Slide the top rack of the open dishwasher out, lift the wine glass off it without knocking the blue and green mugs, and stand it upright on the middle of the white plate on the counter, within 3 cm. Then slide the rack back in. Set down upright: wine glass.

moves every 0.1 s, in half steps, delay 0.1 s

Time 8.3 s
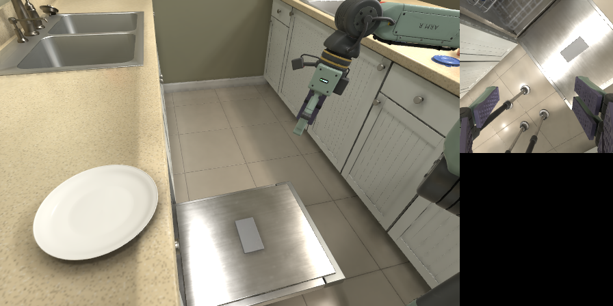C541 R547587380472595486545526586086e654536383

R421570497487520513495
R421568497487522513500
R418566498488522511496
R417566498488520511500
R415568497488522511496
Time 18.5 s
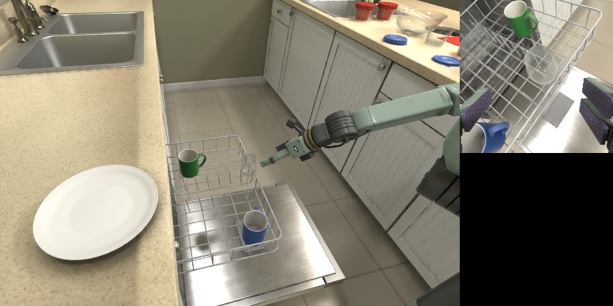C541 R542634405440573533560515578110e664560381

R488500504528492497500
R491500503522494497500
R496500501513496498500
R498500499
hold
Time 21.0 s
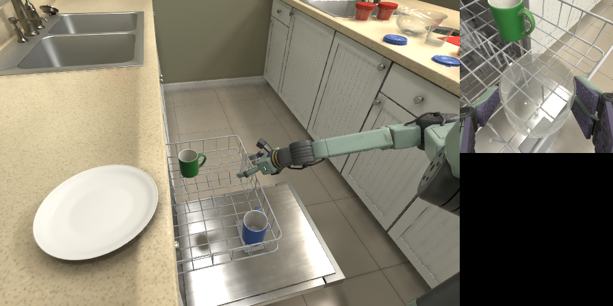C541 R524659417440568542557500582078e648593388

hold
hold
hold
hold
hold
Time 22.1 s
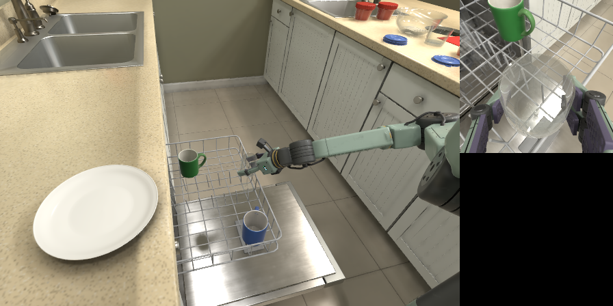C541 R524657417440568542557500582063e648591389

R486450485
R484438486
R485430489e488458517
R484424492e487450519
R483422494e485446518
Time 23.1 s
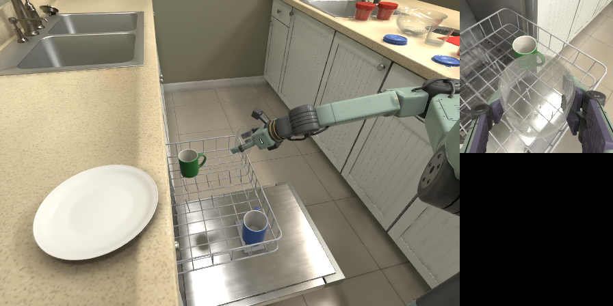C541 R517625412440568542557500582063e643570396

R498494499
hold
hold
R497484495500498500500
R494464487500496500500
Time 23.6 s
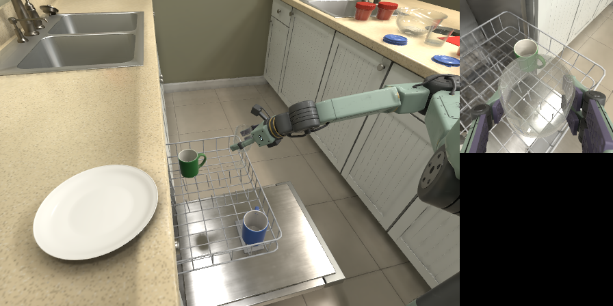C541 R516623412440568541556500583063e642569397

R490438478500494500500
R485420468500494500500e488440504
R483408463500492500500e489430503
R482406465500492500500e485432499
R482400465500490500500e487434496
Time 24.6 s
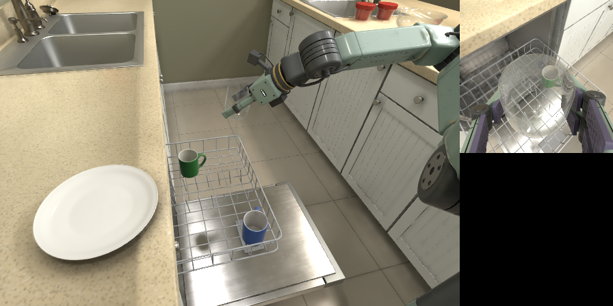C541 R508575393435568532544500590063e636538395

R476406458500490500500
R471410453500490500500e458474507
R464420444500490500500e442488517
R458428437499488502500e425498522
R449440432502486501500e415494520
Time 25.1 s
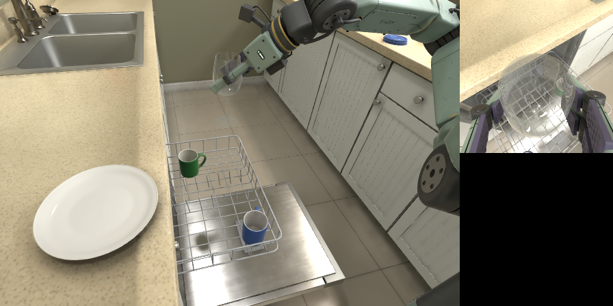C541 R500552379432568526535500594063e623531397

R442452426500486500500e405496519
R437468422499486502500e397498512
R433482421499488502500e399494505
R433492421502488501500e394502501
R433500421502486501500e396506495
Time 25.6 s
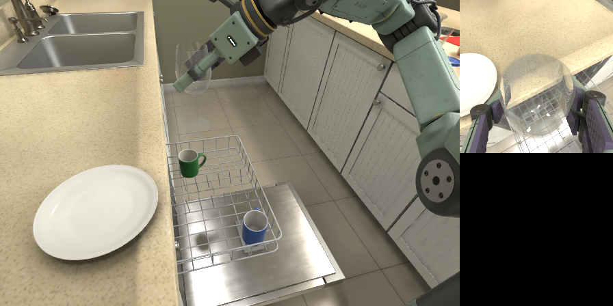C541 R483544358429569517524500597063e595530400

R432506420499486502500e396514491
R432506420499486502500e396516484
R430508418499486502500e403506474
R430508418500488500500e414494467
R433506421499488502500
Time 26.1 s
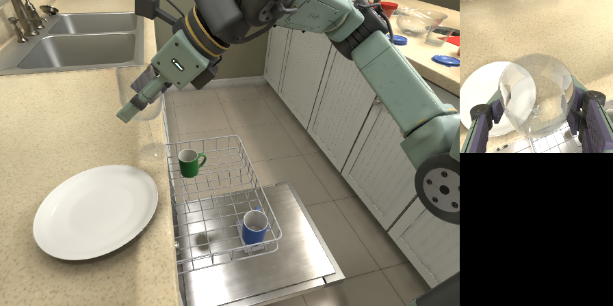C541 R464546336428569508511500599063e568531394

R435506424499486502500
R435506424499486502500e414524461
R440504432499488502500e418530460
R454506447499492502500e444516467
R471502465499494502500
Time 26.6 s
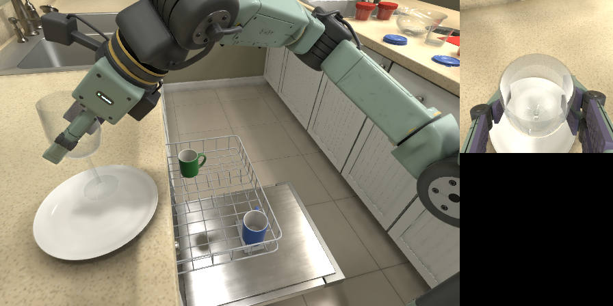C541 R448548317427569500501500600063e548534383

R486500485
hold
hold
hold
hold
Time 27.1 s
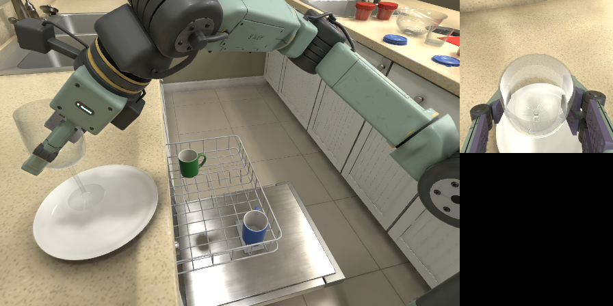C541 R446548315427568499499500600063e546535382

hold
R504510508
R505522516
R503532516
R503536511
R503534505
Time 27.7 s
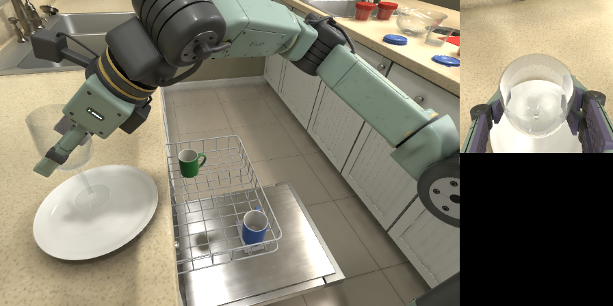C541 R447554318427568499499501600063e548538385

R501530503
R500520500
R500516500
R500514500
R500512500
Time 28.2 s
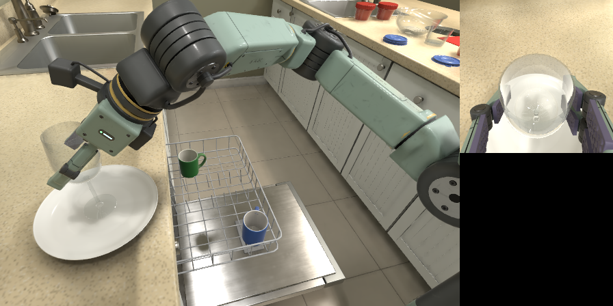C541 R447560319427568499499500600063e549541386

R500508500
R500504500501500498500
hold
hold
R500504500500500500533
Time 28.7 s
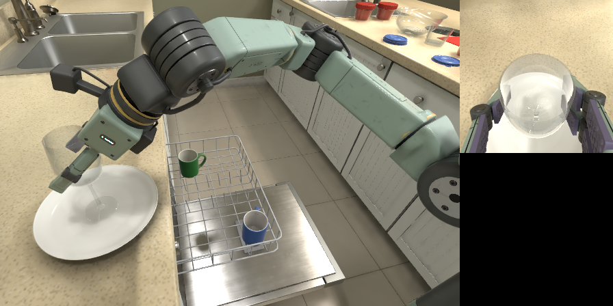C541 R447561319427568499499500600063e548541386

hold
hold
hold
hold
hold
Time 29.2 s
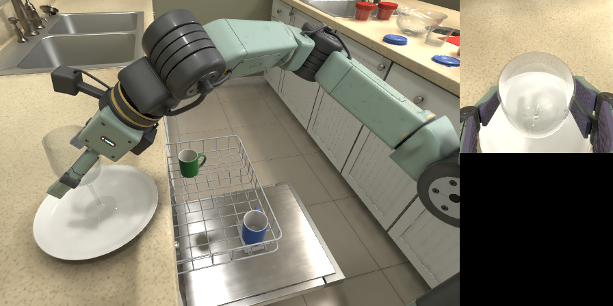C541 R447561319427568499499500600090e548541386

hold
hold
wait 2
R515488501
R529474501
R551454500
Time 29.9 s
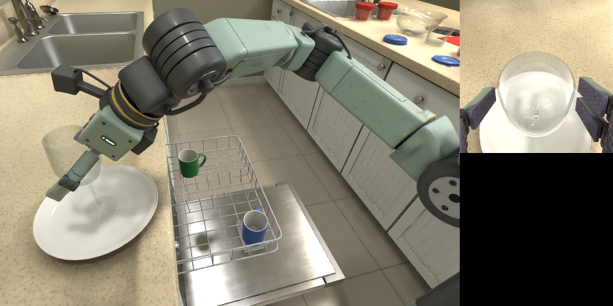C541 R449560319427568499499500600097e550540387

R565442501
R578436507498502499500
R583442517494504498495
R583466536489508496500e558506534
R583492555482514496491e568530544
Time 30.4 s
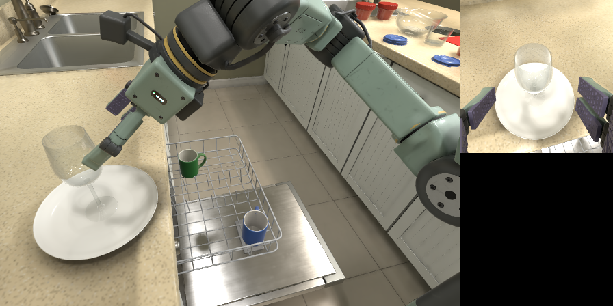C541 R468545321426568499501503600094e563535393

R579512568478518495500
R575522571478518495496
R573530573477518494500
R572536575477518494495
R572542575477520494500e592580528
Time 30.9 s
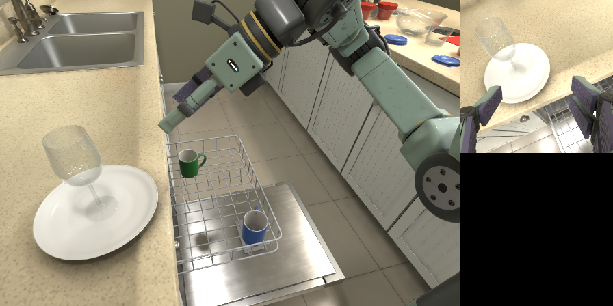C541 R489549340428570497517522596082e587550404

R570544569476520496495
R567550566477518494500
R566556568477518494495
R565560566478518495500
R562564561478518495496
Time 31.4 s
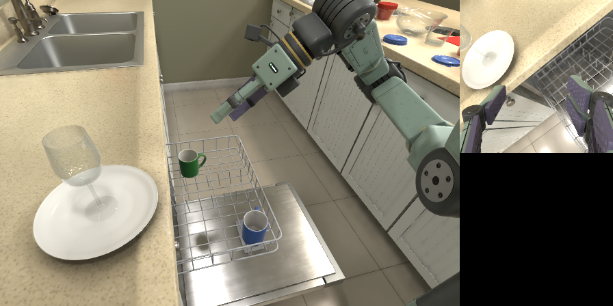C541 R507562358430571493534541585071e612573406

R557570557478518495500
R555574556478518495496e575600459
R554578554480516496500
R551582551480516496496
R546584545482516496500
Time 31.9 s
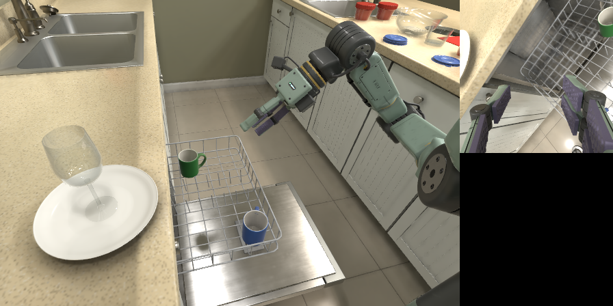C541 R522582373431571490547555569063e633600394

R543586542482516496497
R541590541482514496500
R540590539483514494497
R538592538483514494500
R536592537485514495497
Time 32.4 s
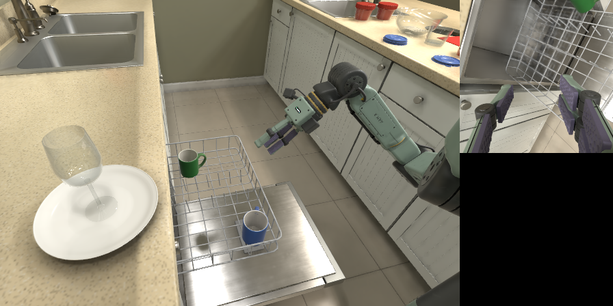C541 R533606384431571487557565551055e644622372

R539594536484514497500
R539592536482514496497e506550426
R536590537483514494500
R536592537485514495500
R535592535485514495500
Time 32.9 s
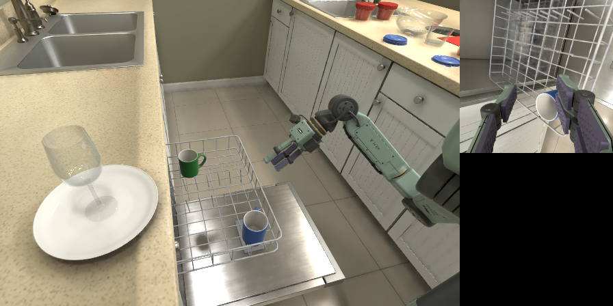C541 R543631394431570485564570532049e646635352

R530590531485512495496
R513586523489510496500e490522467
R499582515492508497500e482522473
R486574504494504498500e482518479
R477564499e482514485
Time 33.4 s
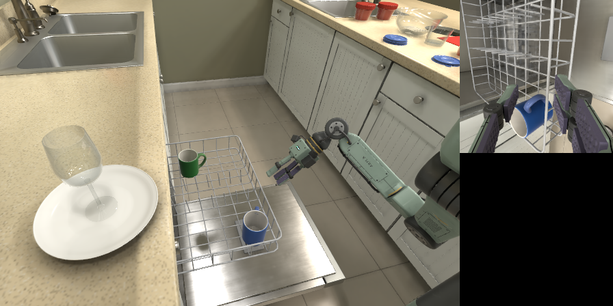C541 R547655401431570483568572518045e643641343

R476550496
R482536496
R491518497
R496504499
hold
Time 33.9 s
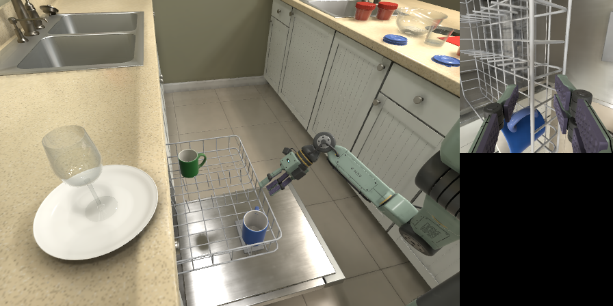C541 R543665400431570482568571517045e640643342

R500500500
R498500499
R488500498
R477500494
R469500492
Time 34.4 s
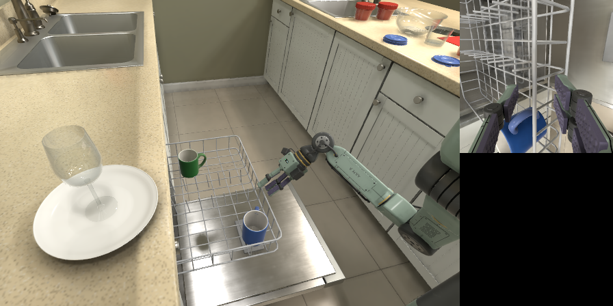C541 R540666399431570483568571517045e639643343

R463500490
R455500489e474510508
R444500486e467512510
R430500483e461512515
R418498481e455510521
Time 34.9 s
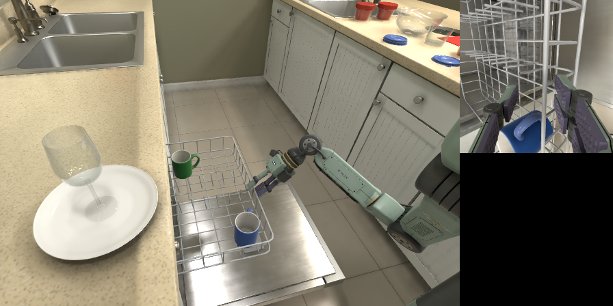C541 R527666396431571483568571517045e632645346

R408500478e448510523
R406500477
R403500476
R404500477
R401500475
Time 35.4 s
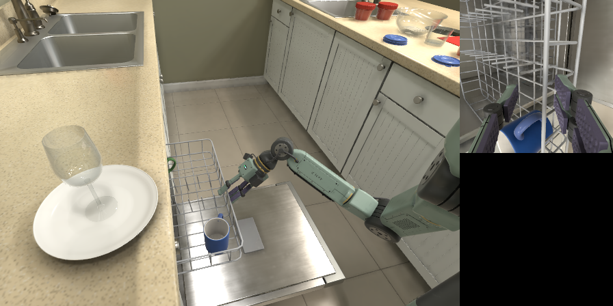C541 R501665390432571482568571517045e618646355

R403500476
R406500479
R404498479
R404500479
R402500478
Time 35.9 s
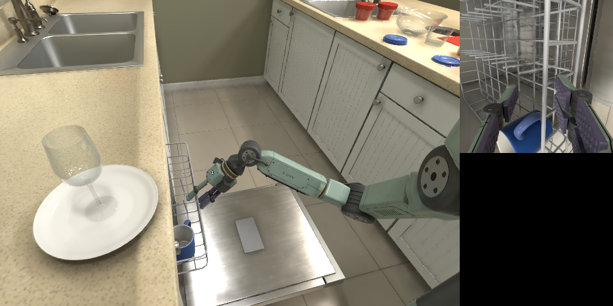C541 R475666383432571482568571517045e601641367

R406500479
R406498479
R408498480
R415498482
R427498484
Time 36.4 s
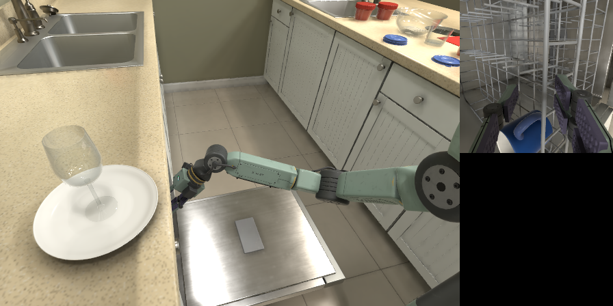C541 R450666377432571482568571517045e581633374

R441498487
R456498494
R466500495
R473500498
R478500495
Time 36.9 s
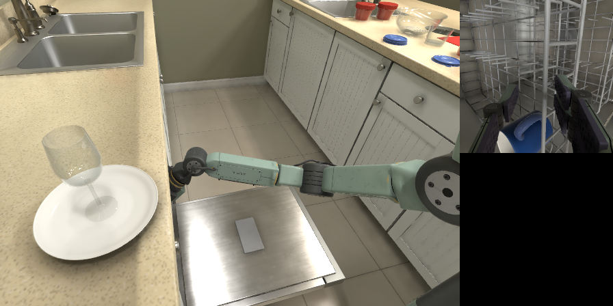C541 R438666374431570482568571517045e570628374

R488498498
hold
hold
R509494503499502502506
R527486507499500502518
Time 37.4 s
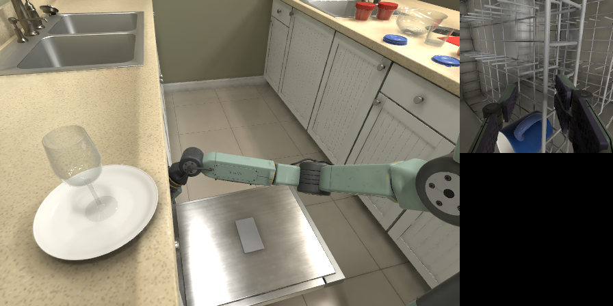C541 R438665374431571483569571517045e570628375

R547480511
R558472515500500500527
R560468516
R558464515500500500524
R555462512
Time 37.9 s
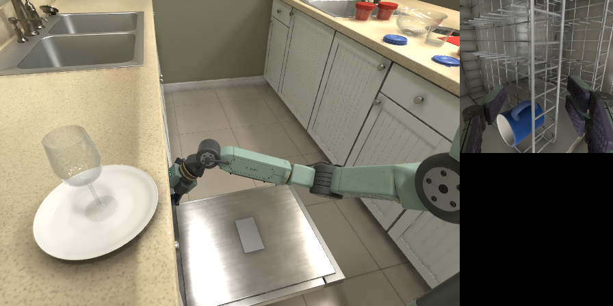C541 R452657378431570483568571517083e583632375

R553460511500498500518
R553458513
R551458513498500499521
R551458513
R551460513501500498513
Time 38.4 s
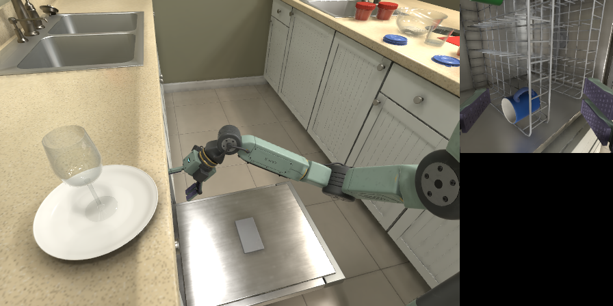C541 R466646381430570483568572516113e593633376

R543466510
R531476508
R515488505498498499500
R506496502
hold
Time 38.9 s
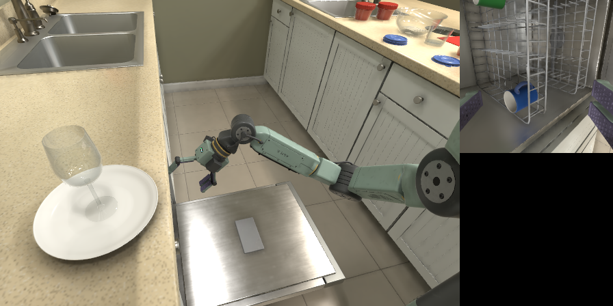C541 R473640383431570483568571517120e597633377

hold
hold
hold
hold
hold
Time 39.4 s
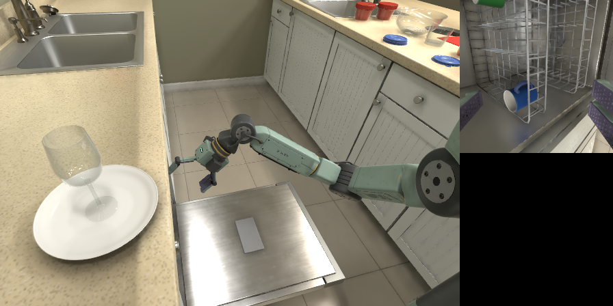C541 R473640383431570483568571517120e597633377

hold
hold
hold
hold
hold
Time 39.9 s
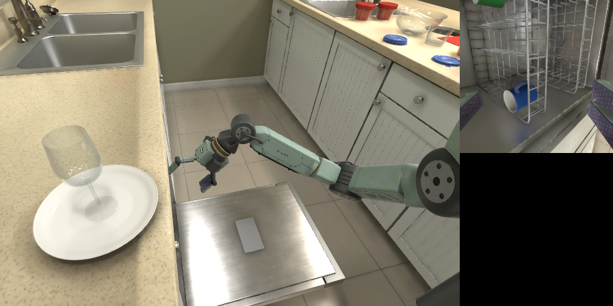C541 R473640383431570483568571517120e597633377

done
